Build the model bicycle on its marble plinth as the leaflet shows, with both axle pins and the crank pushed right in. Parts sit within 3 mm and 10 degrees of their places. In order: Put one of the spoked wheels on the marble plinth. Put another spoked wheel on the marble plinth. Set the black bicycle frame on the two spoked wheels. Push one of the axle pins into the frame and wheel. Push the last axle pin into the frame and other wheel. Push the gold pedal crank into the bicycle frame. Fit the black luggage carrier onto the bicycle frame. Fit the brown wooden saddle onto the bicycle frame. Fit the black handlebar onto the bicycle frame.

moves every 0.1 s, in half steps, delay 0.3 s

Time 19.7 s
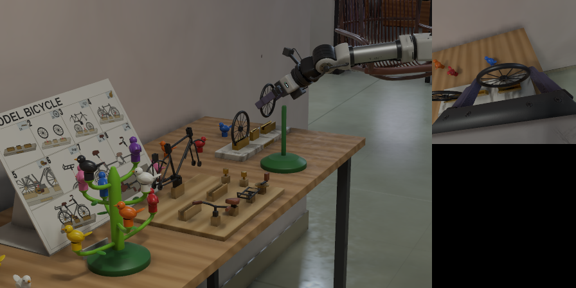C517 R535634774432562539549499587103e664586735

hold
R500500500
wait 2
R502510501
R502520501
R502522501498498499500
R500518500
R500518500
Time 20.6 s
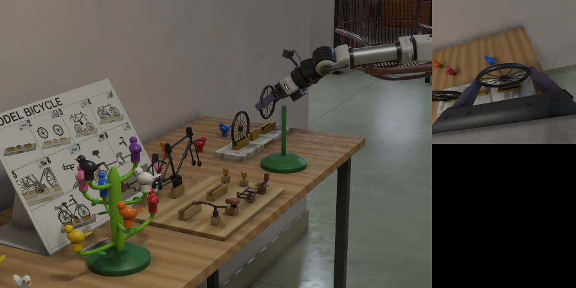C517 R535635774432562539549499587103e664588735

R500522500
R500524500
R500522500
R500514500
R500506500
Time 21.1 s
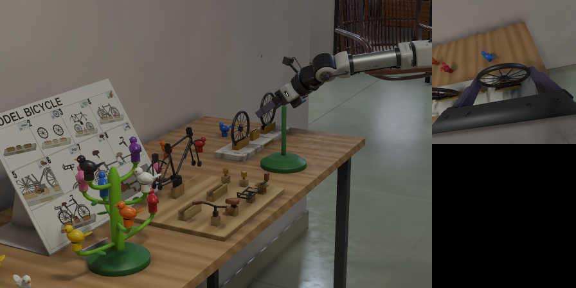C517 R535641774432562538548499588103e663591735

hold
hold
R500502500500500500510
hold
hold
hold
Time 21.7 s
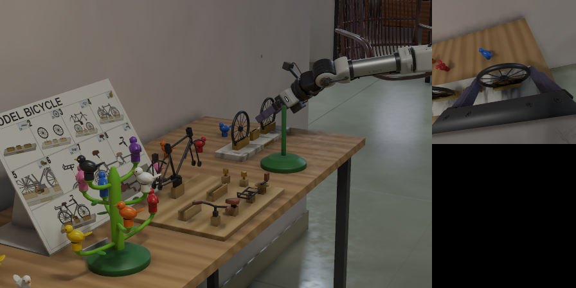C517 R535643774432562538548499588103e663593735

hold
hold
hold
hold
R516484490e515480496
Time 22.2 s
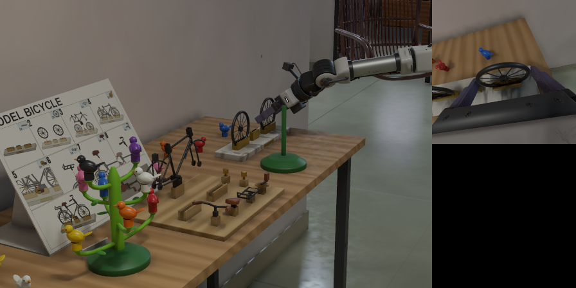C517 R535644774432562538548499588110e663593735

R531468479
R527460464503500499500
R508460449503500499460
R486458430505500498460
R473452413505500498460
R465452403505500498500e465472504
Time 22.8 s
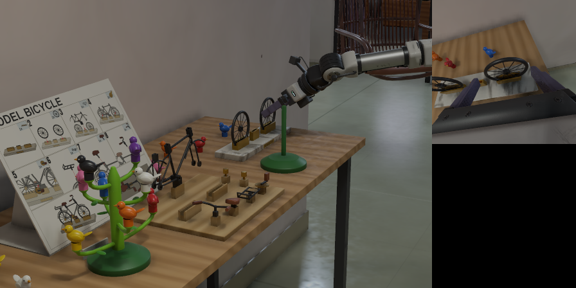C517 R539636767432562539548498588110e669588734

R463454402507500499460e454466504
R459456402507498499460e442466502
R459458402505498498460e436470502
R459460400505500498460e428468498
R458466398505500498460e421466495
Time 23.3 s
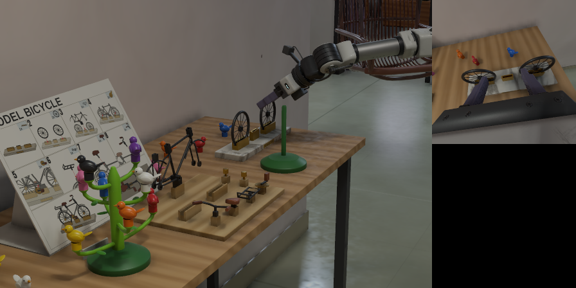C517 R530624743433561542548493587070e659580734

R457472397507498499500e414470492
R454478398507498499500e407472487
R455484396505500498500e401476481
R456490394505500498500e396478473
R454496393505498498500e392484467
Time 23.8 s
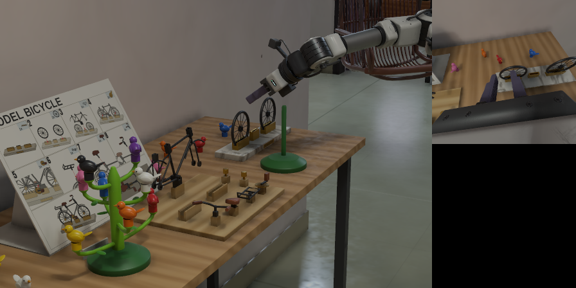C517 R519616716433559545547487587028e638572733

R453502395507498499500e391488459
R453506395507500499500e392490453
R453508395506500496500
R452508397506500496500
R450506396505498498500
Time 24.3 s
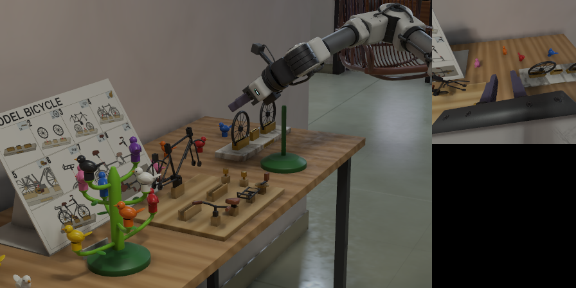C517 R507615688433557548547482587028e610568724

R448504395507498499500
R448502397
R445500398505500498500
R444500400507498499500
R443500402507498499500
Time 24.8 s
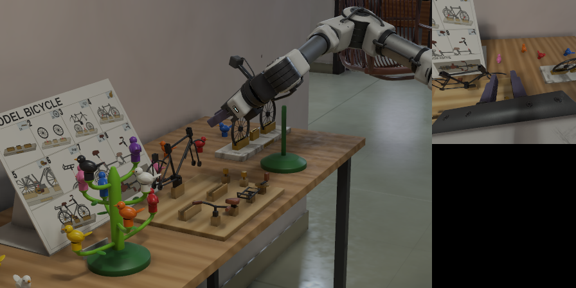C517 R493616661434556551546476586028e584569705

R444500406505498498500
R450502422504500500500
R458504443504498500500
R468508474
R478510499
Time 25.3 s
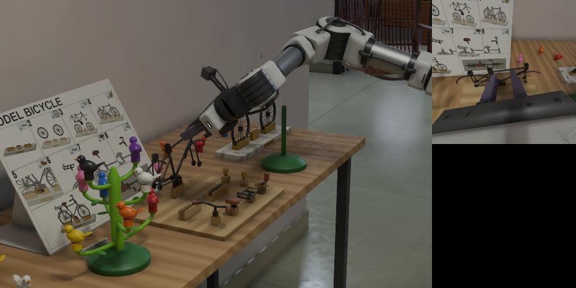C517 R479616637435554553545471584028e567572680

hold
R498502504
R500500500
hold
hold
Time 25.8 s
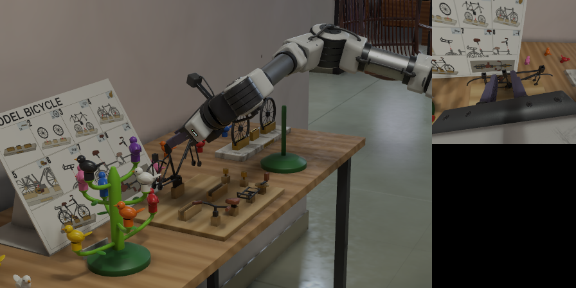C517 R474617634434553553544470584028e565574676

R490506508
R480512515498502499500
R476518520
R477516516
R482514516
R485512513
R491508509
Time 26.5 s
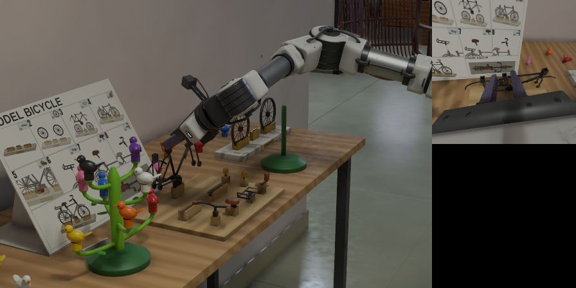C517 R470620637435554554545470584028e564577676

R497504503
hold
R500500500500500500472
hold
hold
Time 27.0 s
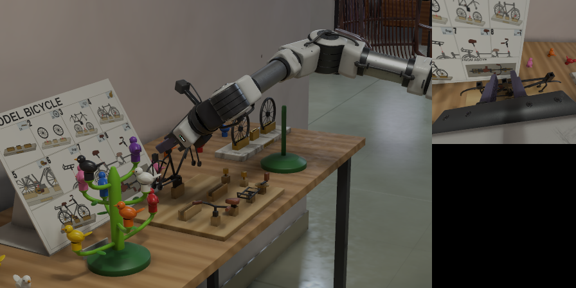C517 R468622639435554554545470584028e564578676

hold
hold
hold
hold
hold
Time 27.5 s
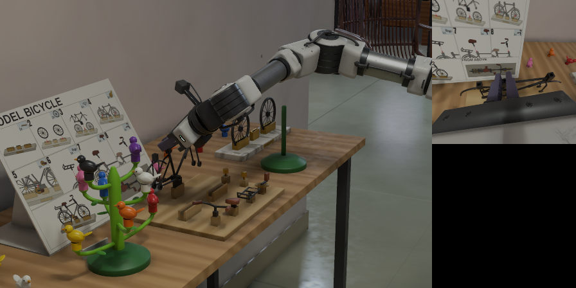C517 R468622639435554554545470584010e564578676

R501478498
R502460501
R508452517
R519462535
R533466563
R544470583
R549468595e560464582
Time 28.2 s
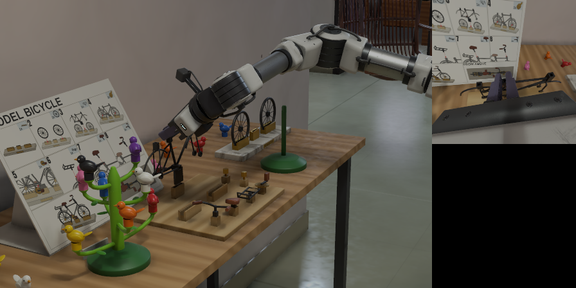C517 R469614642435554553545471584010e567573680

R552470598e562482585
R550470597e562502585
R549472601502502501500
R547472600
R547468600
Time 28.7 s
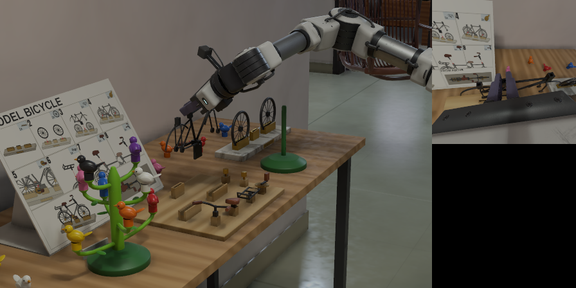C517 R482606666435554553545470584010e582568702

R547468600
R545470599e579520564
R545468599e577528559
R544468601
R545462599
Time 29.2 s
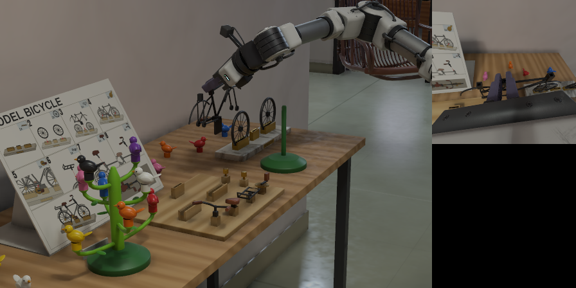C517 R494599692435553554545470584010e602567719

R543460599
R541460598502502501500
R541462598
R543466599
R543476599
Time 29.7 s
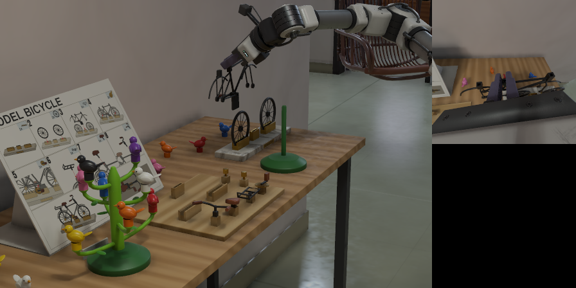C517 R506589718435554554546470584010e624569729

R540508595
R536540585
R526566560
R515576531
R506564511
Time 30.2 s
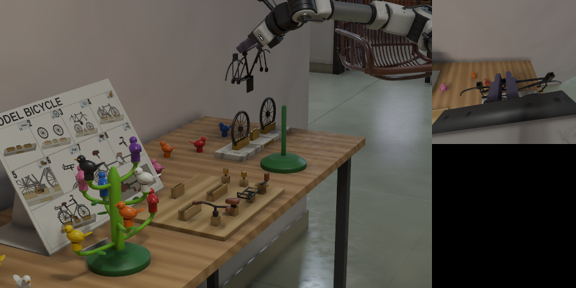C517 R517589743436553555546470584010e641574734

R501542503e509518504
R502524501499502502500e504508502
R502518501
R500510500500500500500
hold
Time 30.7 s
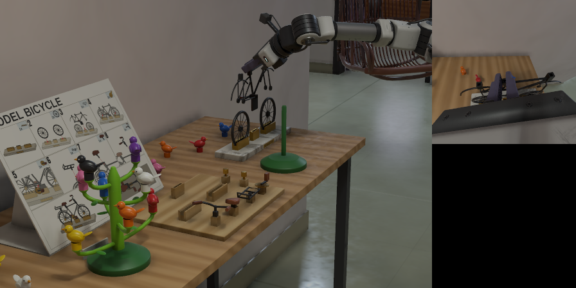C517 R519603747436553555546470583010e645582735

hold
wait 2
R499510497
R498520495502500501500
R498526495
R499528497
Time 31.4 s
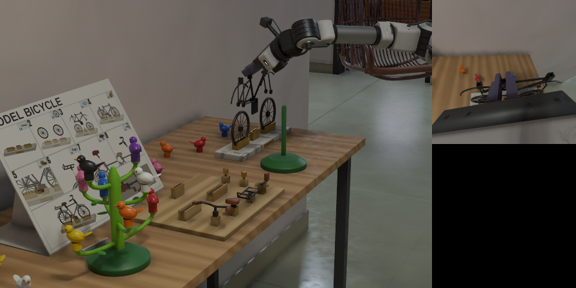C517 R519604747436553555546470583010e645583736

R500532500
R502534501
R502528501
R501518498
hold
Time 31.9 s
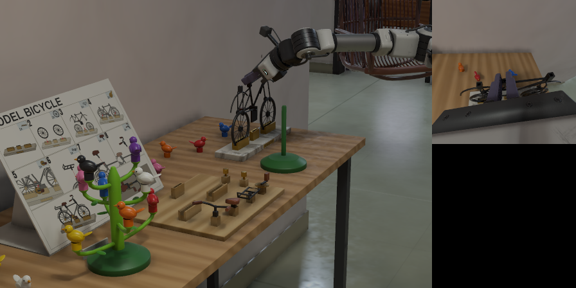C517 R518612747435553555546469583010e645587736

R500502500
hold
hold
hold
hold
hold
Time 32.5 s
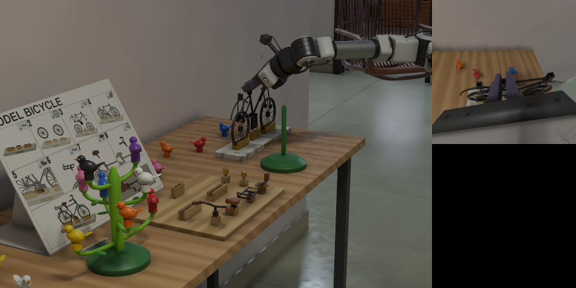C517 R518615747435553555546469583010e645589736

R500502500
R500506500
R500510500
R500512500
R500514500
R500518500
R500520500
R500518500
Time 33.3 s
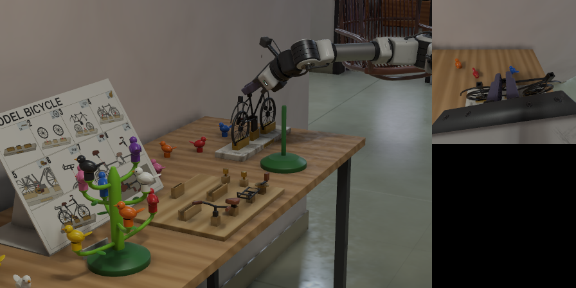C517 R518618747435553555546469583010e645591737

R500512500
R500506500
hold
hold
R500502500498500499514
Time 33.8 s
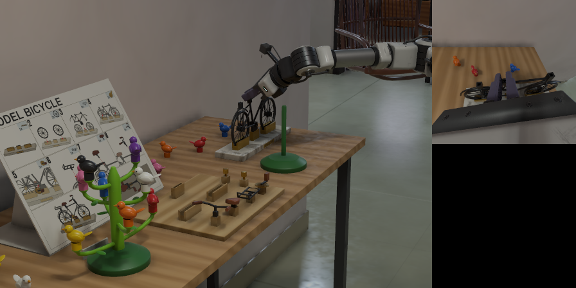C517 R518622747435552555546469583010e645593737

hold
hold
hold
hold
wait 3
R517486488
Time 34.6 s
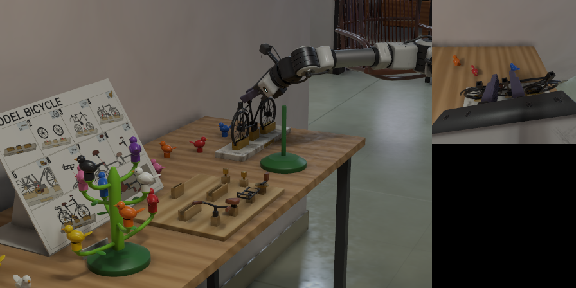C517 R518622747436553555546470583024e645593737

R535472472498502499500e521476498
R555460457489508495500e526460496
R566454446480516491500
R575452442473520488500
R577450436471520487500
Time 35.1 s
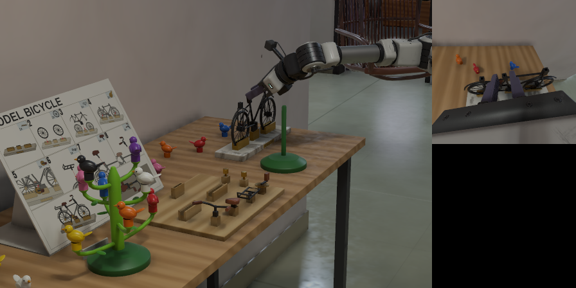C517 R525617742437555555548472583024e648589736

R580450435469522486500
R582450436469522486500
R582450434469522486500
R584450435469522486500
R584452435469522486500e519458487
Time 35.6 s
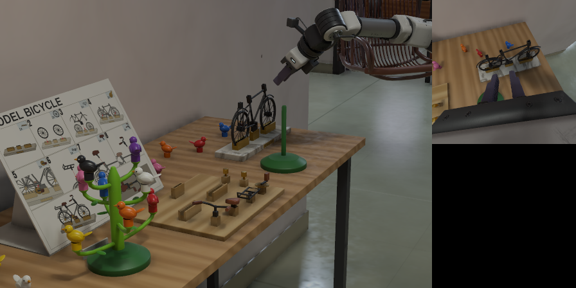C517 R545604725454574548561487578024e653578735

R583452432469522486500e532438477
R578454424469522486500e529436476
R567462416466522487500e514450480
R534484410466522487500e480462486
R496506406469522486500e444468492
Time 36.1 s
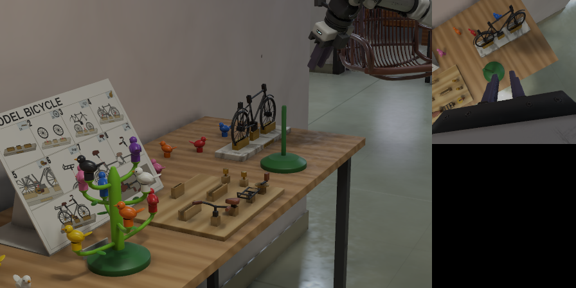C517 R566591707471590533574499567024e660565730

R456530417469520486500e409492503
R430546431468520488500e395510505
R417556445468522488500e397518504
R414558452468522488500
R412560456468522488500
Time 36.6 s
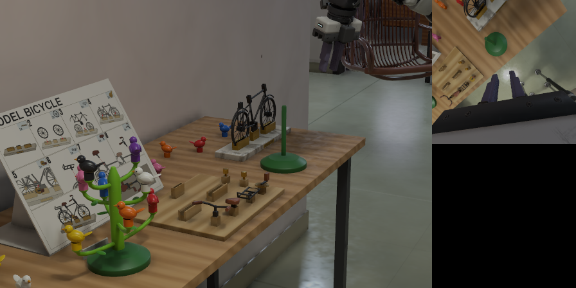C517 R563594685486598511586507550024e644560729

R411562460468520488500
R412564462468520488500
R413564465469522490500
R415568470469522490500
R416572473469522490500e434574490
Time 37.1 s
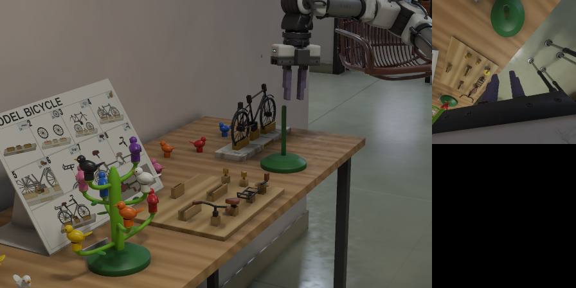C517 R540610674497599485595507531024e620568728

R419574476469522490500
R424574479470522489500
R441564480475518491500
R460552482483514494500
R478536486489508500500
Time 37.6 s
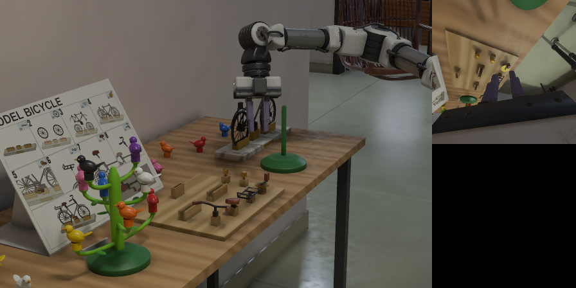C517 R519629667502591459600502510024e603586724

R492524490
R498512495
R501504498500500500500
hold
hold
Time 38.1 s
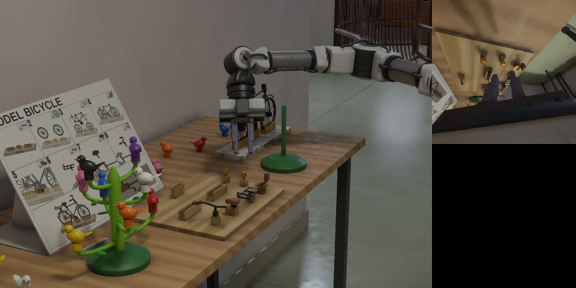C517 R514638664501587451600501503024e599593723

hold
R501518494
R499536487500502500500
R499542482
R501536483
R500530485
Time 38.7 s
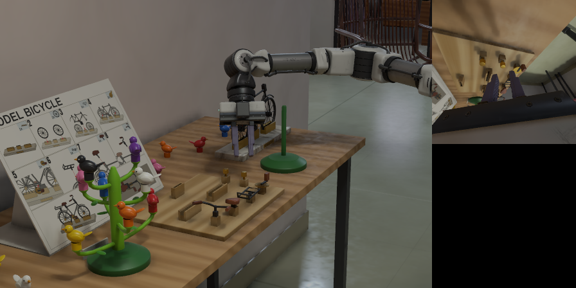C517 R514641662501587451600500503024e599595723

R499526487
R500516491
hold
hold
R500500500500500500476
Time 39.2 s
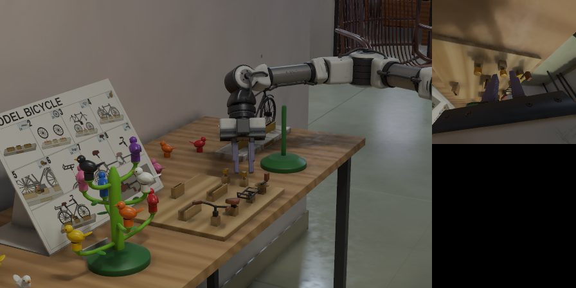C517 R514649659501587451600500502024e598598722

R500500500
hold
hold
hold
hold
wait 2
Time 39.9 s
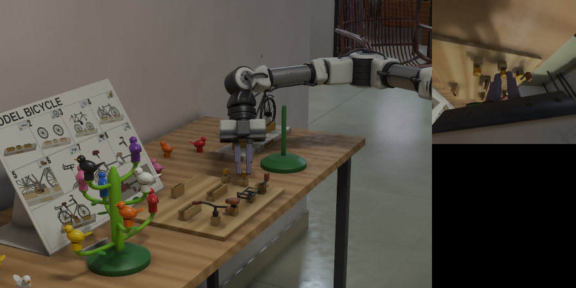C517 R514649659501587451600500502013e598598722

R500480500
R501460503501500503500
R501450512505500509500
R505454524509500515500
R504452544512500523500
R509450559515500529500e558476531
R511450569518500532500e569472531
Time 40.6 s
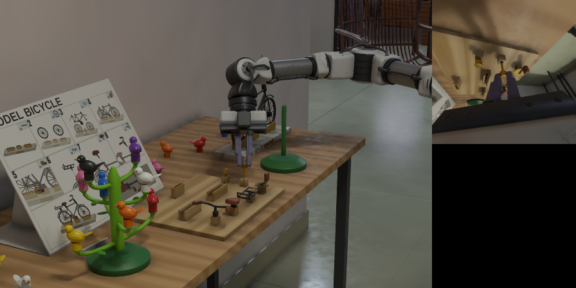C517 R514641660497588453600504502013e601593724

R511450569518500532500e575472529
R510452570518500532500e576476526
R510450570518500532500e575480523
R512450571520500533500e574490520
R512450571519500535500e578492518
